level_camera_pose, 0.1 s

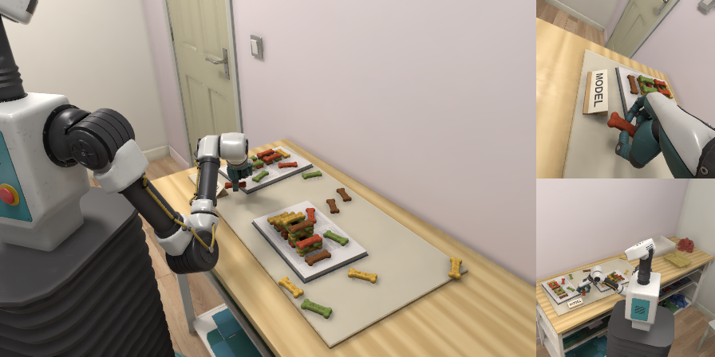R -132 683 1110, 0 100 0, -2 0 100, 7, tips 18 31 106, 18 62 108, 6 45 64, -10 41 58, -21 41 52. Base. Camera 734, -2 51 86, 100 5 0
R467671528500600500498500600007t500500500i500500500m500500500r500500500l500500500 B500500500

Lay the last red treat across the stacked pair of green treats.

R468669535500600499515501599000t500502499i501496498r500499500l501500500
